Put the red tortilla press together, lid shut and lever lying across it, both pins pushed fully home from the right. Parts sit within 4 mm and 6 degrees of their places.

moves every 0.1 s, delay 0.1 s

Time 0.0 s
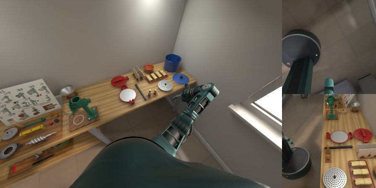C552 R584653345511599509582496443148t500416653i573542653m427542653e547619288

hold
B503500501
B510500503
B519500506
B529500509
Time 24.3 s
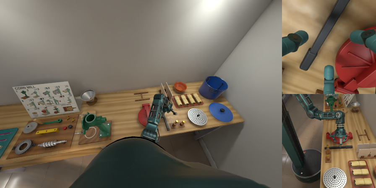C552 R551689347500600500401500484073t500456653i539522653m461523652e512639282

R501521500t500505500i496497500m504498500
R500519501t500505500i495497500m504498500
R500516500t500505500i495497500m504498500
R500513500t500505500i495497500m504498500
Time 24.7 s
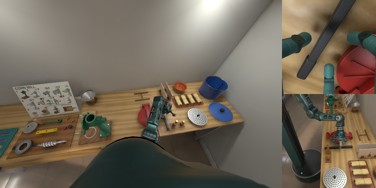C552 R551697347500600500401500484062t500462653i534520653m465520652e512639282

R500508500t500505500i495497500m504498500
Rt500505500i495497500m504498500
R500500500500499500500t500505500i495497500m504498500
Rt500505500i495497500m504498500
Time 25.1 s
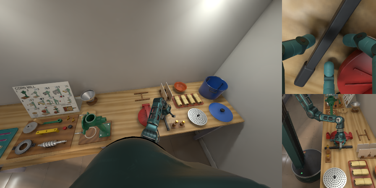C552 R551701347500600500401500484050t500468653i528516653m470518652e512639282

Rt500505500i495497500m504498500
Rt500505500i495497500m504498500
Rt500505500i495497500m504498500
Rt500500499i495497500m504498501
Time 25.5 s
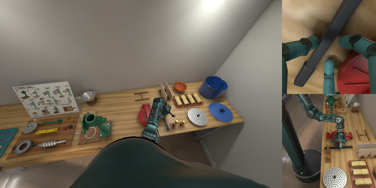C552 R551701347500600500401500483038t500474653i522513653m474515652e512639282

Ri495497500m504498501
R499500500t500499500i495497500m504498500
Ri495497500m505497500
Ri495497499m505497499
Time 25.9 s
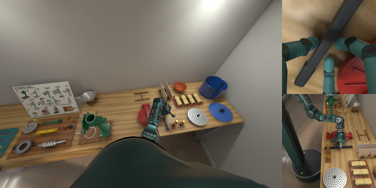C552 R551701347500600500401500483030t500474652i516509653m478512653e512639282

Ri495497500m505497500
Ri495497500m505497500
Ri496498500m504498500
Ri495497500m505497500
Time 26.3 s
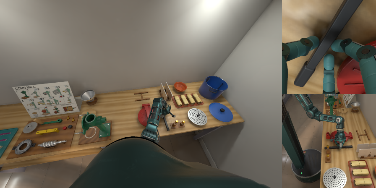C552 R551701347500600500401500483021t500474653i511506653m484509653e512639282

Ri495497500m505497500
Rm505497500
Ri496498499m505497500
Rm505497500
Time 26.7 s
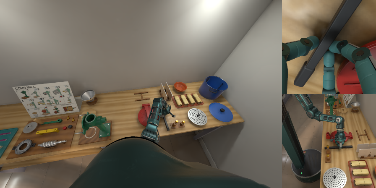C552 R551701347500600500401500483015t500473653i507504654m489506653e512639282

Rm505497500
Rt500514494i482490488m515491489
Rt500527487i469482473m529483474
Rt500535479i460477457m537479460
